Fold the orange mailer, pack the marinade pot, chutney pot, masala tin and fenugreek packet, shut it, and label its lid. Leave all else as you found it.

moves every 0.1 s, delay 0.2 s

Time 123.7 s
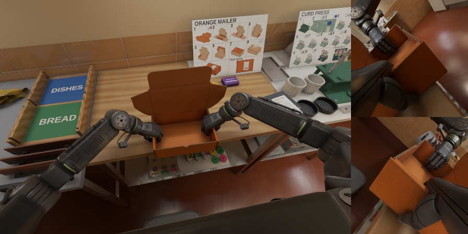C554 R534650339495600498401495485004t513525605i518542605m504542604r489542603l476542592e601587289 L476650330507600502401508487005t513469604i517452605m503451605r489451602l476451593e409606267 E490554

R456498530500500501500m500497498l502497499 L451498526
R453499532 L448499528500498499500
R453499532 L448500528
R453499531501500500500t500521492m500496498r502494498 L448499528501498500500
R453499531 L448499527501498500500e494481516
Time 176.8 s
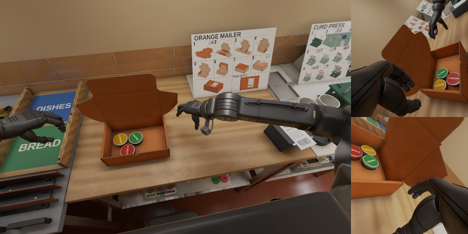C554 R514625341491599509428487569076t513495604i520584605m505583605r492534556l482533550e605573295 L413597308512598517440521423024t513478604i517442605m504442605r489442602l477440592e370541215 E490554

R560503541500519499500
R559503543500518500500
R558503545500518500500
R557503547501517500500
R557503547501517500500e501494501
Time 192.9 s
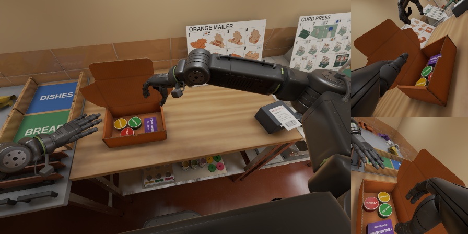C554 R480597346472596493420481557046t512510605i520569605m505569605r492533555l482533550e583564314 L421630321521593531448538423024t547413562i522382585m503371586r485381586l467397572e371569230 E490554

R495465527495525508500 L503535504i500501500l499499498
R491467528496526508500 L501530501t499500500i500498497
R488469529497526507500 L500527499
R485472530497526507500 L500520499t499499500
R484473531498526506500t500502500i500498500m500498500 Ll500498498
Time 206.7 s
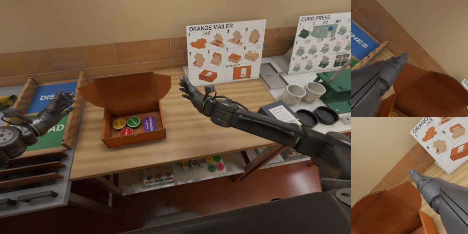C554 R496602354402514517520526594024t549587562i522620583m504627588r486617587l466602573e599591289 L414602341587514547549474417025t547413562i522380581m504371586r485379581l467397572e372574230 E490554

R478504550502496501500e467501532 L501503549501501500500
R472505563502495501500 L502505563502501500500
R469504566502495501500 L504504566
R468503561502496500500 L507504563502501501500
R469501545502498500500 L513502549
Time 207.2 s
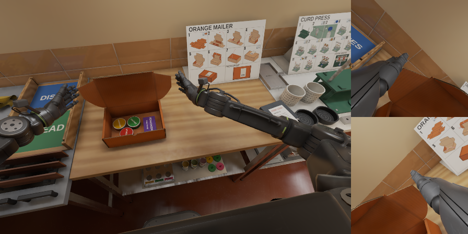C554 R489604368402513512515525596024t547587563i522619584m504629586r485622582l467603572e588590300 L414604355588512546548475416025t547413562i522380581m504371586r485379581l467397572e376580245 E490554

R471499524 L520500531501499501500
R476498504501503500500 L523499511501497501500r500500501
R483498489501506500500 L521497496501494500500
R489496478502510501500 L519495485503490499500
R491493473505513504500 L519492478506487498500
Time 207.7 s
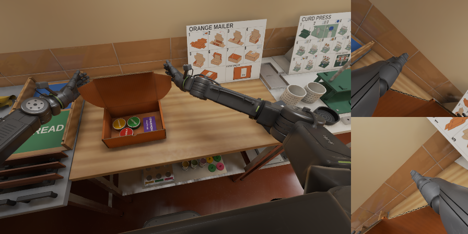C554 R478605381401512510513523596024t547587563i522619584m504629586r485622582l467603572e576590306 L419605369588512547548477415025t547413562i522380581m504371586r485378582l467397572e381582255 E490554

R487488470508515508500e474554461 L525489476510485496500
R481484470512517511500e457560454 L532486478514483494500
R480483475514517513500e446558449 L531486483516484494500
R478485479514515514500e436553444 L531487488517486494500r500500499
R478489483513511514500e433543446 L531490492517491493500
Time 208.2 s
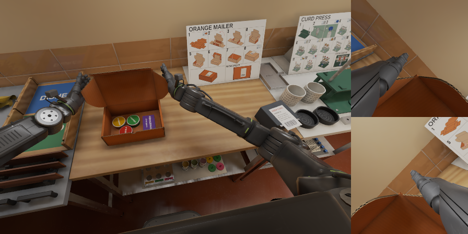C554 R473602372404505527527516595024t547587563i522619584m504629586r485622582l467603572e567608293 L426601363578504562562484423025t547413562i522380581m504371586r485379582l467397572e377576254 E490554

R478494486512507513500e436532451 L531493496516496493500
R482498490509503510500e448520462 L525495498513499493500
R488500493506501507500e465511476 L518497499
Rl499498502
Ri500502498l499497503 Ll499502503
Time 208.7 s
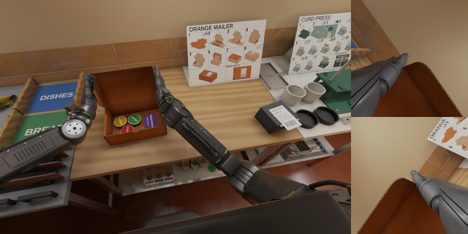C554 R466598367408486537536506593024t547587563i522619584m504629586r485622581l467607567e547621277 L436598361571485568568494427025t547413562i522380581m504371586r485379581l467394568e382584256 E490554

Rm500499501r500498502l498497504 Lr500499500
Ri500501498m500499501l498495506 Lr500499500l499505506
Ri500502497m500499500r499497503l498494508 Lr500501501l499506507
R497499498i500501498m500500499r499497503 Lr500502502
Ri500501499r499497503l498493509 Lr500502503l499508509
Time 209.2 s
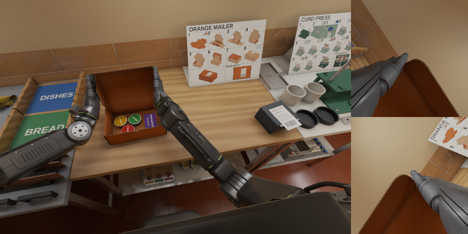C554 R465598367409484537537504593025t547587563i522620582m504629586r486623580l467608565e545621276 L437598361571483569569495428025t547413562i522380581m504371586r485376579l466392565e382585256 E490554

R497499495499498502500m500501500l497492509 L505499497r500502503l499509510
R499500489i501502497l497491510 L506500491r500503504l499510511
R501500479497497502500i501502497l497490511 L509500481498503498500r500502502l500510511
R504500468494496502500 L511500470495504497500l500511511
R505501459492495502500i500502498l497489511 L513501461493505496500r499501501l499511511
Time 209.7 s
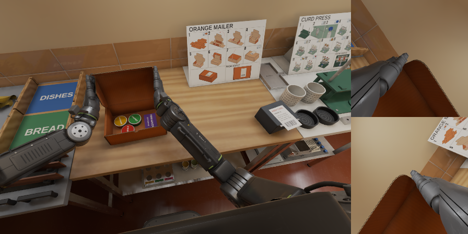C554 R465598366409485538537505593025t547587563i523620582m504630585r486622581l467607566e547622274 L437598360571483569569495428025t547413562i522380581m504371586r485377581l467394567e382584255 E490554

R506503454490494502500r499499502l496489511e532503487 L513503456491505496500r499502502l498512512
R506506452490494502500r499499502l496489512e531503485 L514506454491506496500r500500501l497510511
R506510452489493501500i500501499r499498502l496488512e530502483 L514509455490506495500r500500499l497511511
R506514454489493501500l496487513e527502480 L513514456490506495500l496512512
R506518455489493501500l496485513e524502477 L513518458490506495500r500499499
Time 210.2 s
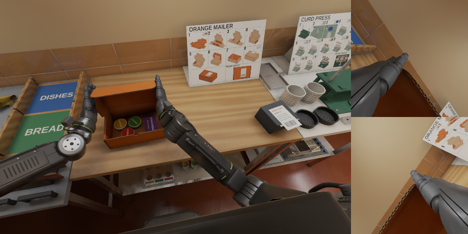C554 R469599352407489536535513593026t547587563i523622580m504629586r485621582l467606568e558623269 L439599345573489568567487427025t547413562i522380581m504371586r485379583l469394568e376580246 E490554

R505521457489494501500r500500501l496485513e522501476 L512522459490506495500l495512512
R505524460489494501500r501501499l497485513e521500477 L512524462490506495500
R504526464489494501500r501502498e518499479 L512526465490506495500l494513511
R504526469490494501500e516499481 L511527470490506495500l493512510
R502524479491495501500l503491507e512499489 L508525480491505495500
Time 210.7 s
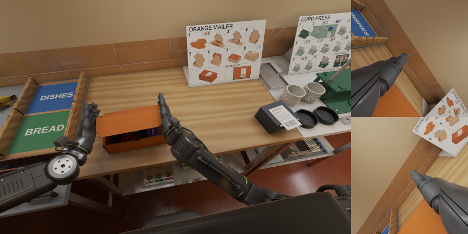C554 R472607336405496532530525592026t547587563i523622580m504629586r486622582l462599575e567624260 L441607330575496566563476426025t547413562i522380581m504371586r485378582l469396571e374576238 E490554

R498520494l503497503e506499500 L506521494493504495500l492511509
R495514510495497502500l504499501 L502516511495503496500l491510508
R492509525r496497504l504501500 L499510526
R492504528r496496505l504502499 L499505530498502497500
R493502522r492496505l501502499 L500502523l495509506
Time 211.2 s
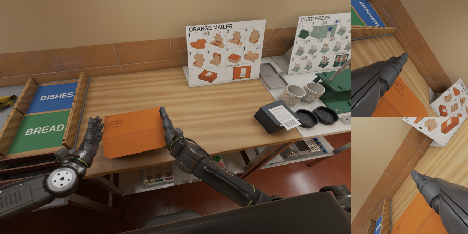C554 R473615332404500529527533591026t547587563i523622580m504629586r490625578l463594579e570623260 L442615326578499563559468426025t547413562i522380581m504371586r485378582l465399574e374577238 E490554

Rr491495505l502502499 Ll497507505
Rr490495506l503502499 Lr499501501l499505504
Rr489494506l503502498 Ll502504504
Rl504502498 Ll503503503
Rr489494506l505502499 Lr498500500l503501502
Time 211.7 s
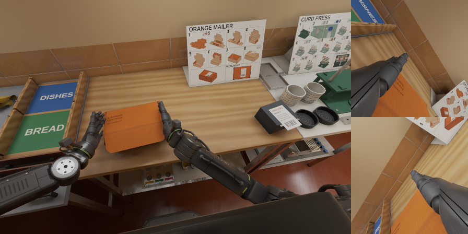C554 R472616339404500528526533591026t547587563i523622580m504629586r490623580l463599576e568622264 L441616332578499562558467426025t547413562i522380581m504371586r486378581l459403576e375578240 E490554

Rr490495505l505501500 Ll504502502
Rr490495505l506500500 Ll504501502
Rr489495505l506499501 Ll505501502
Rr489495504l505500500 Lr497501500l505501501
Rr488495504l504499501 Ll506501502
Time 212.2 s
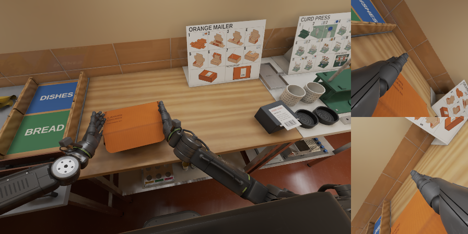C554 R472616339404500528526533591026t547587563i523622580m504629586r488621582l467603572e568622264 L441616332578499562558466426025t547413562i522380581m504371586r487377581l461400575e375579240 E490554

Rr488496503 Lr496503502l506500501
Rl502498502 Ll506501502
Rr488497501 Lr495504504l506501502
Rr488498501l501498503 Lr495503503l507501502
hold
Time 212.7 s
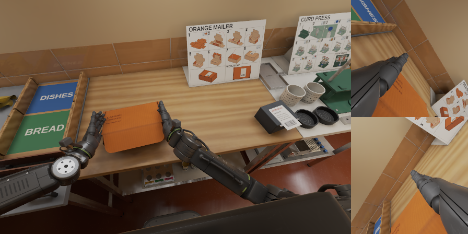C554 R471615339404500528526533591026t547587563i523622580m504629586r486620584l468604570e568622264 L441616332578499562558466426025t547413562i522380581m504371586r487378580l463398572e375579240 E490554

R501501499r488498500l501498503 L500499500r494503503l507501502
R517499502r488497501 L485497497l508501502
R534496505r488498500l501497504 L467494493r494503503
R536496505 L466494493r495501502l506502502
R527496503l500499501 L476495494r501499500l499500500
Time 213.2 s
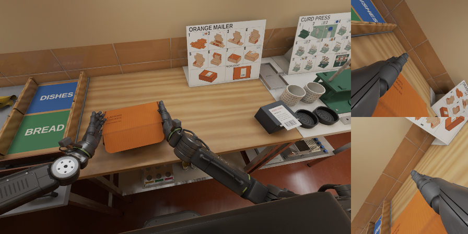C554 R473615339404499528526533591026t547587563i523622580m504629586r483617586l467604571e572621264 L439615332579499562558466426025t547413562i522380581m504371586r484381584l469397572e374577238 E490554

Rr506503498l499501498 Lr504497498l495499498
Rr510503498 Ll495499498
Rr509503498l499501498
hold
R502499499500500499500e503497504 L500499499500501501500r500500499
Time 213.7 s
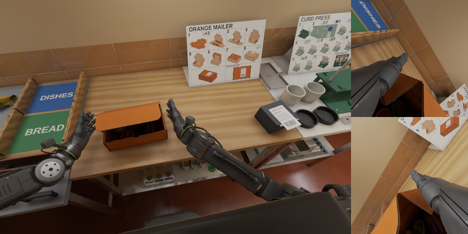C554 R481614340404498527525534590026t547587563i523622580m504629586r482621582l467603572e577619264 L431614331579498562557466426025t547413562i522380581m504371586r485378582l467397572e372573234 E490554

R505496496505498495500e511493507 L497500498503504506500
R509492493510495491500 L491500498507507512500r501500500
R511489490515492487500 L487501497510510517500
R513486489517490485500 L484500497512512519500
R514485488518490485500 L484500497513513520500
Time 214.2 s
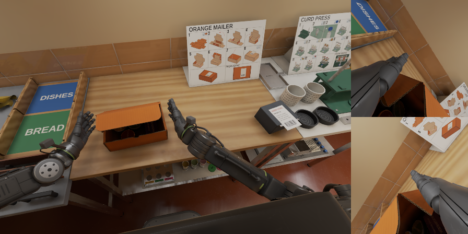C554 R482613339403502525525528593026t547587563i523622580m504629586r485622581l467603571e582617267 L430614330581501558556472422025t547413562i522380581m504371586r485378582l467397571e372572234 E490554

R514485488518489485500 L484501497513513520500
R514485488519490485500 L484501497513513521500r499500500
R513485488519489484500 L484501496513513521500
R513486487519490484500 L484500496513513521500
R512485487519490484500 L484500496513513521500
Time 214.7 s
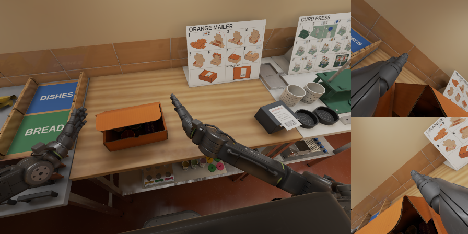C554 R487608335403518514515501599026t547587563i523622580m504629586r485622581l467603571e593608271 L424615329588515545546500411025t547413562i522380581m504371586r485378582l467397571e371569233 E490554

R510486486519490485500 L484500496513513520500
R507486486519490486500 L485501496512513520500
R502486485520491487500 L486501498511513520500
R497487484521491487500e509484511 L488501500510514520500
R492487483522492488500e503490511 L492502503508514520500
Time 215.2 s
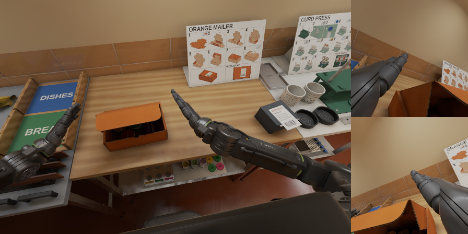C554 R491604330407535509500475597026t547587563i523622580m504629586r485622581l467603571e601598275 L417616328588532534527526407025t547413562i522380581m504371586r485378582l467397571e370567233 E490554

R487489482522492489500e498495511 L495503505505514519500
R482490481522493491500e493501511 L499504508502514518500
R478491479521493491500e488505512 L502505511500514518500
R473493475518493492500e484507515 L506506515497514517500
R468496471514494491500 L509507518494514517500
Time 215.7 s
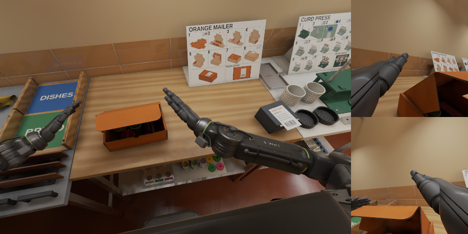C554 R487600324412546511485450585026t547587563i523622580m504629586r485622581l467603571e601597279 L415618329583551522501537407025t547413562i522380581m504371586r485378582l467397571e370566238 E490554

R462501466507494492500 L513509522491513517500
R457506461501495491500 L516510525489513517500
R452509456496496491500 L519511528486513517500
R451510454493496491500e445524518 L522511530484513517500
R462508464494497493500e455518514 L524512531483513517500e526482565
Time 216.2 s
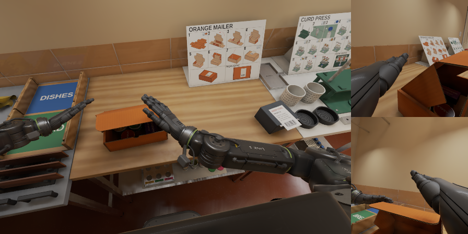C554 R473600312416554512473441576026t547587563i523622580m504629586r485622581l467603571e589603286 L418622336573569501477526406025t547413562i522380581m504371586r485378582l467397571e373564252 E490554

R477505477 L525512532482513518500e533482567
L526512533482513518500e541484568
L525511532483512517500
L520508524487509513500
hold
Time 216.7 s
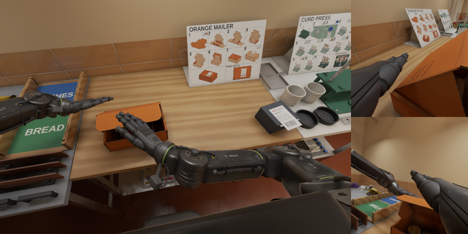C554 R462603301420560506466448578026t547587563i523622580m504629586r485622581l467603571e578608289 L427628347555579472458497409025t547413562i522380581m504371586r485378582l467397571e386558276 E490554

hold
hold
hold
L501499499500500501500
hold
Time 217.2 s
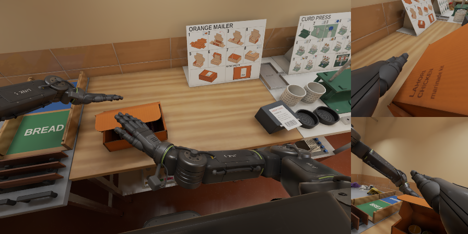C554 R461603301420560506466448578026t547587563i523622580m504629586r485622581l467603571e577608289 L430629352545580462453485413025t547413562i522380581m504371586r485378582l467397571e391557283 E490554

hold
R500500507494501495500 L503510489506500502500
R498502513489503491500 L505520480511500503500
R498509514487503488500 L506525476514500503500
R498520509488503488500 L505522479513500502500
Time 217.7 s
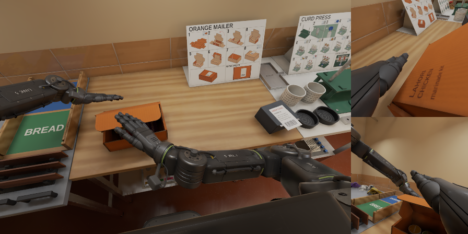C554 R461603302422562504466451580026t547587563i523622580m504629586r485622581l467603571e576606291 L430631351544582463453486413025t547413562i522380581m504371586r485378582l467397571e389557281 E490554

R501531502490501490500 L504515486510500502500
R503539496492501492500e501503495 L503508491505500501500
R504541494492500493500 L502501495497500500500
R503539496492500493500 L502496496490500498500
R501536503493500493500l499501500 L501493498485500497500
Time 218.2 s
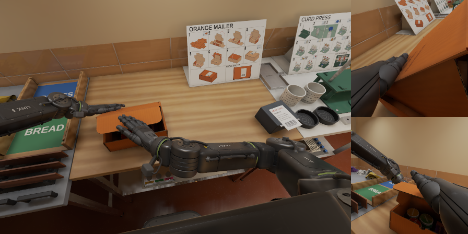C554 R461613304431572497462468587026t547587563i523622580m504629586r485622581l467603571e575606293 L432638345542587475453497412025t547413562i522380581m504371586r485378582l467397571e385560276 E490554

R499533511494500494500 L501492499484500496500
R497529519l499499501
R496524522497500498500l500499500 L501498499496500499500
R497518518r498499501 L501504498506500502500i501501502
R498513510r497499501l500501500e498497504 L502508497514500504500i501503504
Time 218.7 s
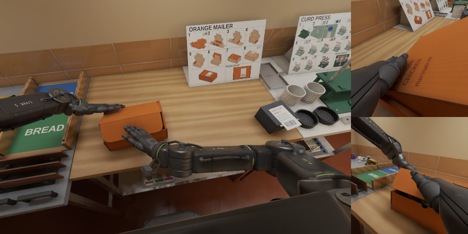C554 R461626307436577491460477589026t547587563i523622580m504629586r487623581l466603572e574607293 L432636344545581462453485413026t547413562i522378579m503371585r485378582l467397571e388559280 E490554

R499511504m498497503r497499501 L502511498520501505500i501502503m502502502r500499499
R500511500m497497503r499500500 L502513498523501506500i501504505
R500512498m496498501r501500500 L501513499524501506500m503503503r501499499
R501512496m496501498 L500514500525501506500i501505506r501500500
R502511493m496503496 L500513501525501506500i501506507m503502503
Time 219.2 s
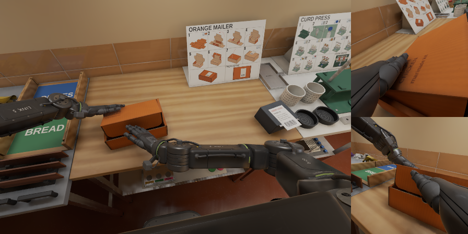C554 R460631310436576491461478589025t547587563i523622580m506626589r485621582l466604571e573607292 L432639345541589479454500411027t547413562i522377578m502371584r485377581l467397571e384561275 E490554

R504508491 L501512502525501506500m502501502
R512501485m496504496 L501512503525501507500m502502502
R523493480 L500513503525501507500i501505506m501501501r500501500
R537487478 L500513504525500507500i501505506
R548485481m502499501e546482488 L499512504524500507500t500500501i501504505m499499499r500501501
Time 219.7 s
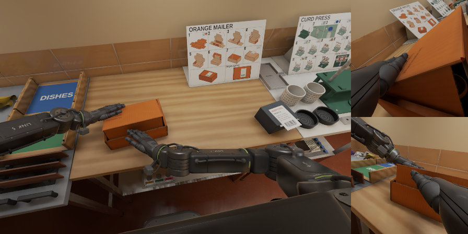C554 R462634307437577490460479589026t547587563i523622580m502629585r485621582l466603572e576608289 L431644348535593508453525415024t547413562i522379581m505373587r485377581l467397571e381571266 E490554

R557487493e555471489 L499512504523500507500i502504504
R560490504e557463490 L498511504520500506500m499499499
R547494509 L498509503515499505500t500500501
hold
hold
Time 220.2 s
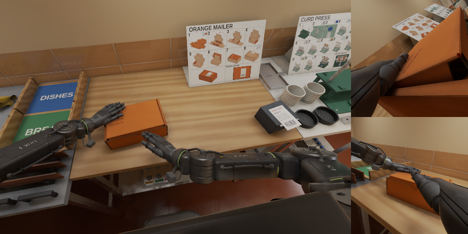C554 R480630304437577490460479589026t547587563i523622580m503629585r485621582l466603572e595599285 L431647351529589535450546426024t547413563i522381583m504372586r485379582l467397571e383586257 E490554

Lt499499500i503502502
Li502502501
Li502502501
Lt501500500i502502500
Lt500501500
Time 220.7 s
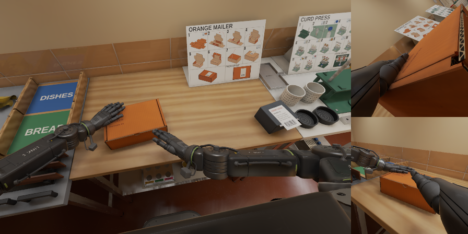C554 R485629305436577490460479589026t547587563i523622580m503629585r485621582l466603572e598596284 L430647351527587540450548428024t547413563i522381584m504371586r486379582l467397571e383588255 E490554

Lt500501500i502501499
R499500500 Lt498499500i501503500
Li500501500
hold
Lt502501500
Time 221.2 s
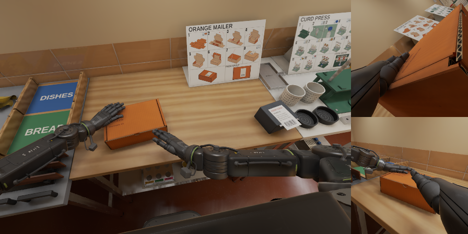C554 R485629305436577490460479589026t547587563i523622580m503629585r485621582l466603572e597596284 L430647351526588540450548428024t548413562i524382581m504371586r486379582l467397571e383588256 E490554

Lt500501500i499501501
Li499500501
Li498500502
L495495500500500501500t503502501
L485482501497500502500t504502501i498502502
